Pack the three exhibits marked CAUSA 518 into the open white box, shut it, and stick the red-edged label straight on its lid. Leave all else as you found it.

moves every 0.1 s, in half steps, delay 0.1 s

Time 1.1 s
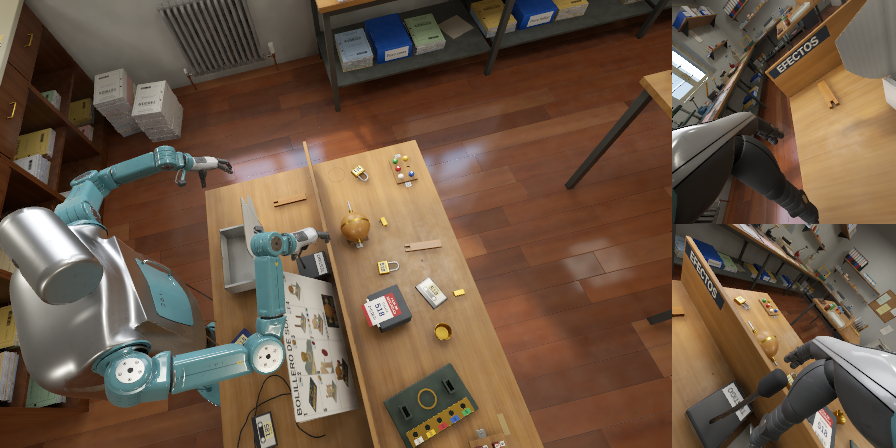C563 R455771368500600500583500555096t515488623i521606624m504606625e433746285 L357791453500600500417500445096t515512623i521394624m504394625e266749421

hold
R500494500e494502503 L500494500
R500478500e483500508 L500480500e500480500
R500462500e474490513 L500462500e498464500
R498452500e474480515 L500450500e498454502
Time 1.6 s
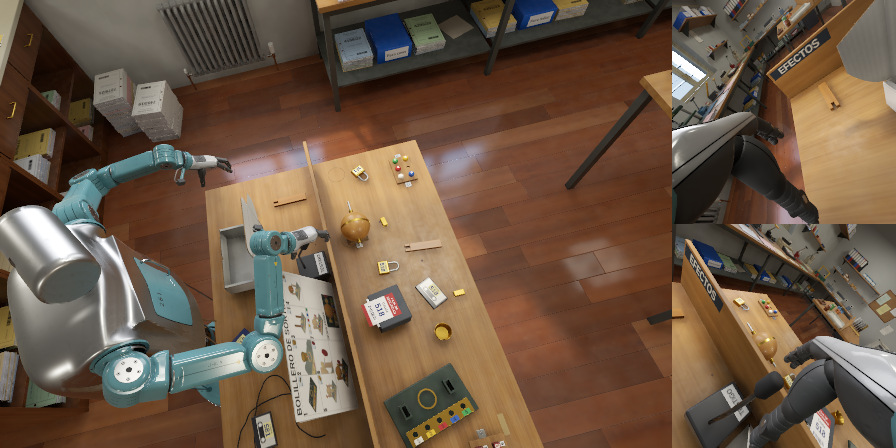C563 R455767368500600500583500555096t515488623i521606624m504606625e431746286 L357788453500600500417500445096t515512623i521394624m504394625e266747421

R498448500e476476516 L500448500e500452504
R500454500e476476514 L500454500e498456502
R502462500e477478512 L500462500e498458500
R500474500e475482509 L500472500e500464498
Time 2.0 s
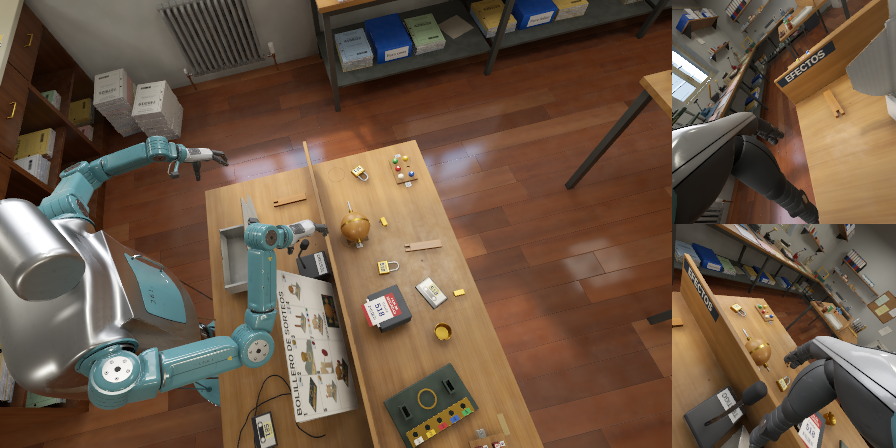C563 R455757368500600500583500555096t515488623i521606624m504606625e426741289 L357777453500600500417500445096t515512623i521394624m504394625e266737422

Re475494507 Le500478496
hold
hold
hold
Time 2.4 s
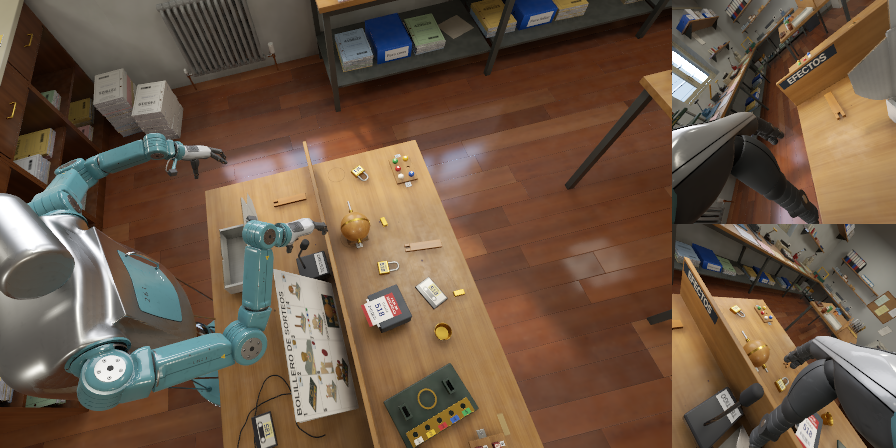C563 R455755368500600500583500555096t515488623i521606624m504606625e421739291 L357775453500600500417500445096t515512623i521394624m504394625e266732421

hold
R502480498e512486499 L500498496
R503460494e524472496 L503496492
R498452484500494500500e525474489 L507496489500502500500
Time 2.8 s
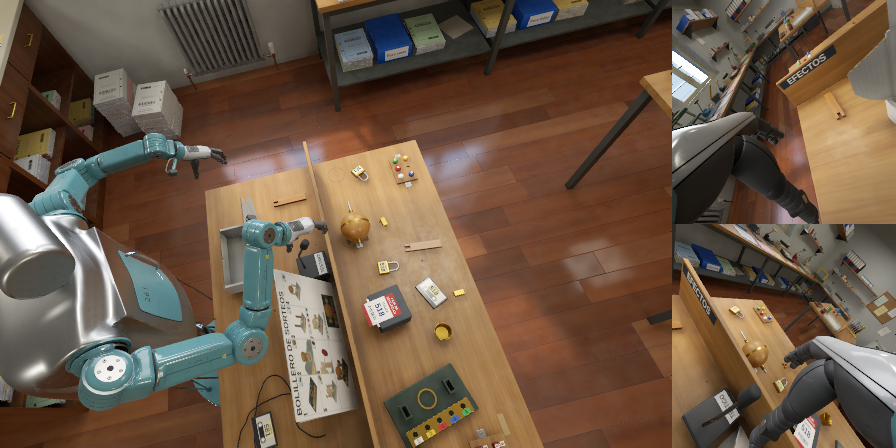C563 R455752368500600500583500555096t515488623i521606624m504606625e422739291 L357774452500600500417500445096t515512623i521394624m504394625e266732421

R491454471500484500500 L510494485
R486468462500474500500 L510492481500502500500
R482484456500466500500 L510492477
R479494450500462502500 L513492473500502500500
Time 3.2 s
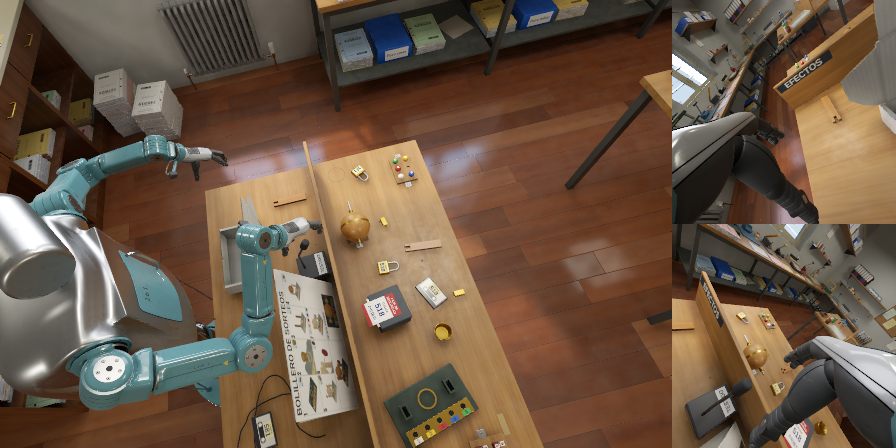C563 R453744361501600500575499567096t515488623i521606624m504606625e427735286 L359773449500600500416500446096t515512623i521394624m504394625e267733421

R479496448500462502500 L517490470500504500500
R479496448500464500500 L517488468500504500500
R477496447500464500500 L518488466500504500500
R477494449498462500500 L518488466
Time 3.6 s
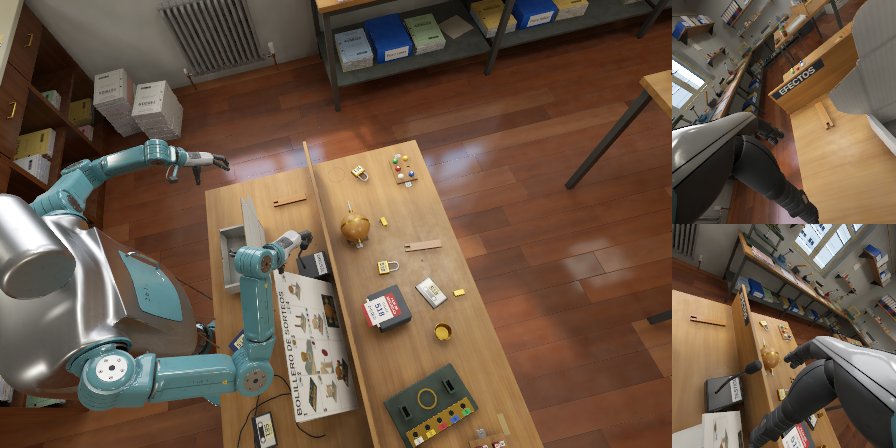C563 R448743350501600501553499585096t515488623i521606624m504606625e428738273 L362771442500600500415500448096t515512623i521394624m504394625e270735422

R479494450498462502500 L518488464500504500500
R479496448500462502500 L518488466
R477494447500462502500 L517490470500504500500
R477494447500464500500 L515492473
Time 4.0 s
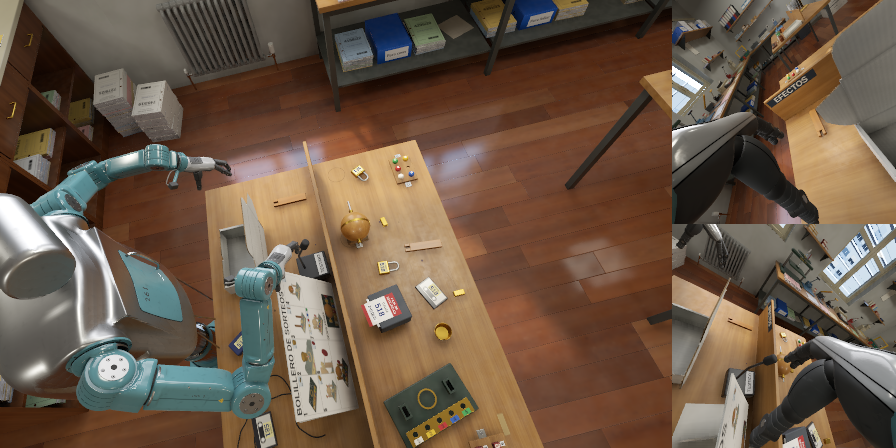C563 R444742340500600500531500595096t515488623i521606624m504606625e428738262 L366769436500600500414500450096t515512623i521394624m504394625e273737422

R479496450500464500500 L512492479
R479496452500464502500 L508494481500502500500
R481496454498468502500 L508494485
R486496464498476500500 L505496488
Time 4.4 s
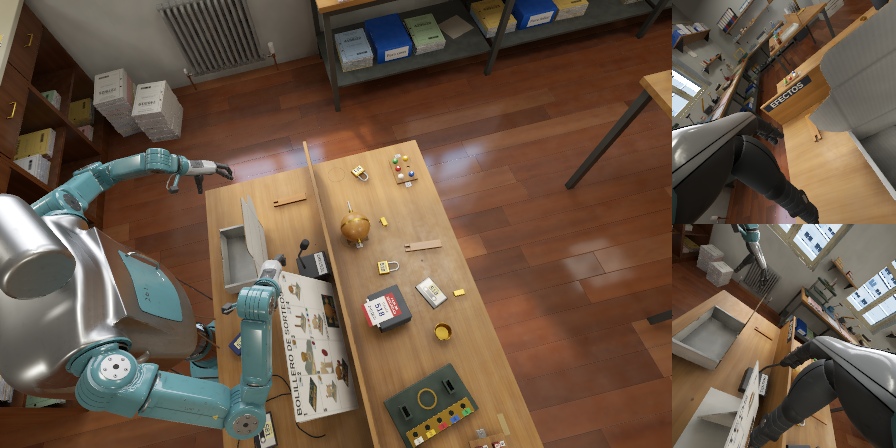C563 R439740328500600501501499600096t515488623i521606624m504606625e427737251 L368767430500600501413500451096t515512623i521394624m504394625e277739422

R490498477500482500500 L505498492
R495498489
R498500496
L500500500500502500500
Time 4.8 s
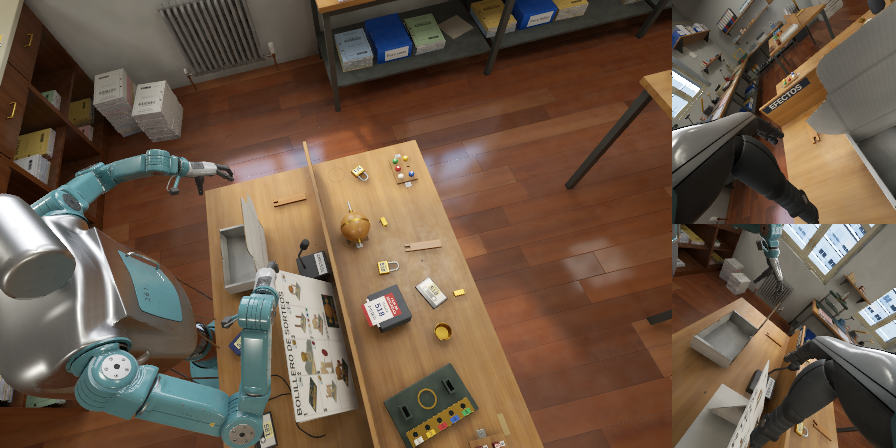C563 R437740324501600501490499599096t515488623i521606624m504606625e427737247 L369766429500600501413500451096t515512623i521394624m504394625e278739422

hold
hold
hold
B499503498
B498509495
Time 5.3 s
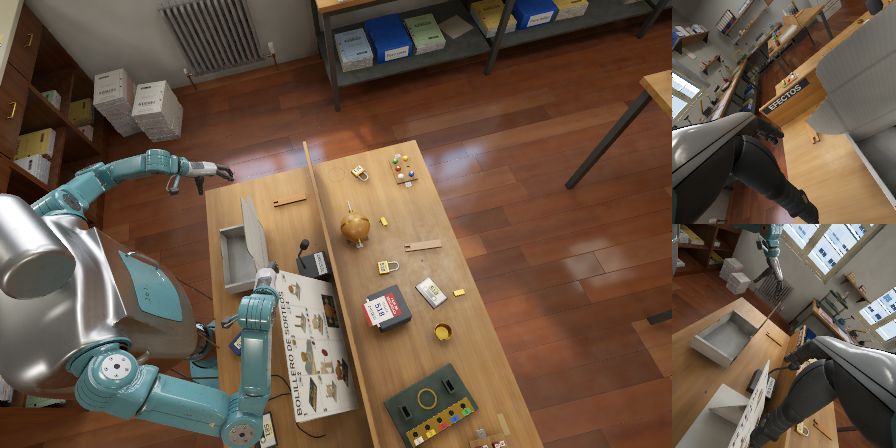C563 R437740323500600501490500600096t515488623i521606624m504606625e427737247 L369766429500600501412500452096t515512623i521394624m504394625e278739422

B497516491
B496522487
B494528483
R500500502 B493533480
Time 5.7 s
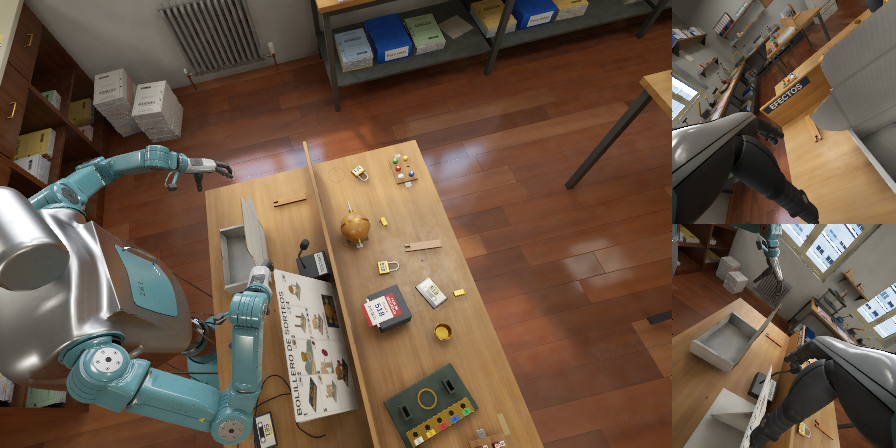C563 R432740326500600501493499600096t515488623i521606624m504606625e421737249 L367767433500600501411500455096t515512623i521394624m504394625e276739428

B493538477
B492544474
B491549471
B490553468
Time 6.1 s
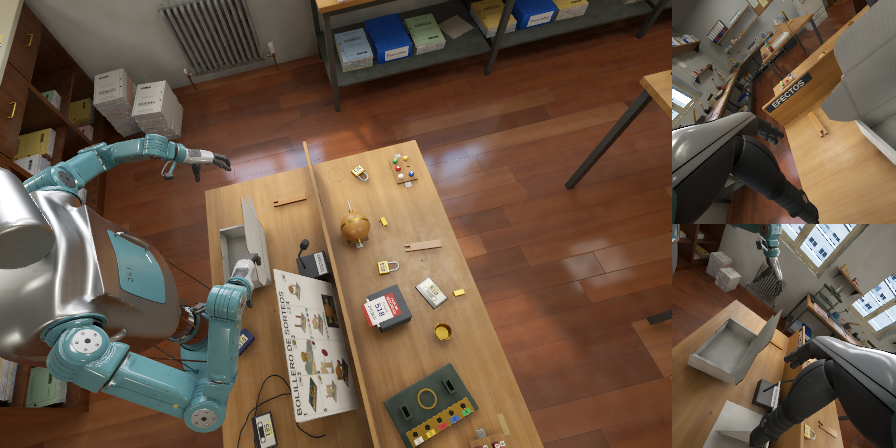C563 R420740331500600501501499600096t515488623i521606624m504606625e404737255 L364766443500600501408500462096t515512623i521394624m504394625e273739443

B489557466
B489560464
B489563462
B489566461
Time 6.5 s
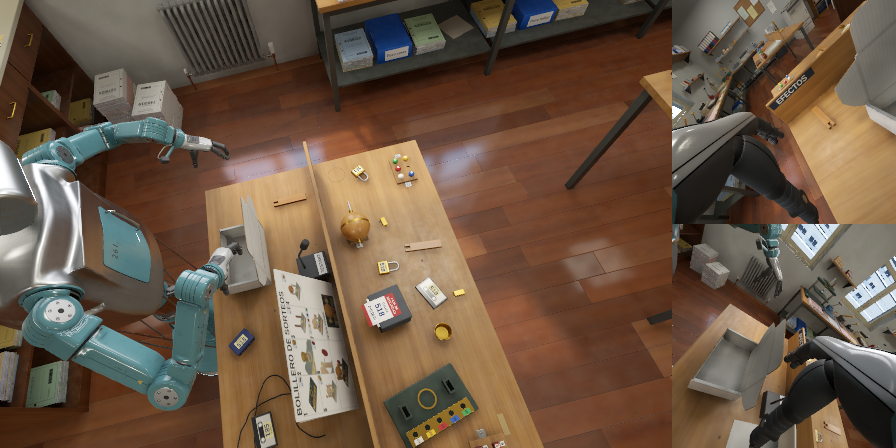C563 R403740340500600501512499599096t515488623i521606624m504606625e380737266 L360766457500600501404500472096t515512623i521394624m504394625e270739467

B488568460
B488569459
B488570458
B488570458
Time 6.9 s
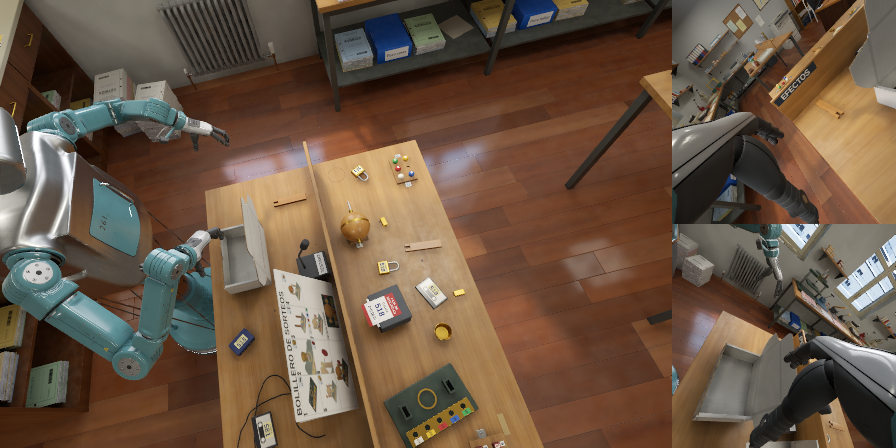C563 R386740354501600501524499597096t515488623i521606624m504606625e354737282 L357766475500600501401500484096t515512623i521394624m504394625e269739496

B488569458
B488568459
B488567460
B488565462
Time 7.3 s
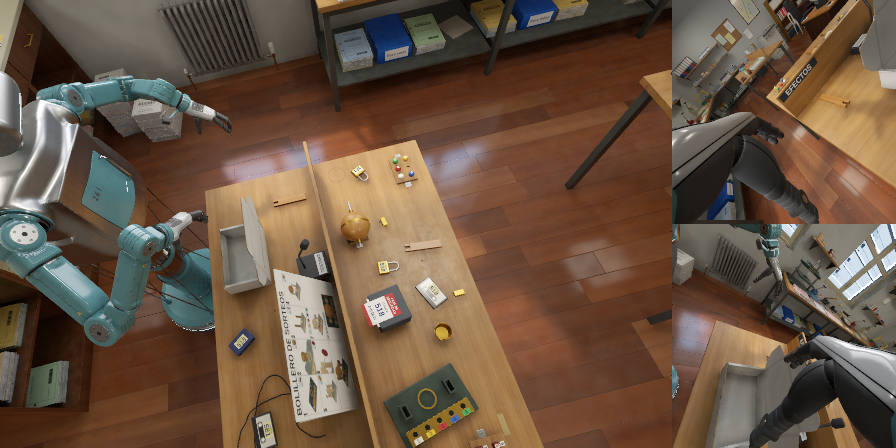C563 R370740369501600500537499593096t515488623i521606624m504606625e329737302 L357766493500600500400500497096t515512623i521394624m504394625e273739525

B489562463
B489559465
B490556467
B490552469
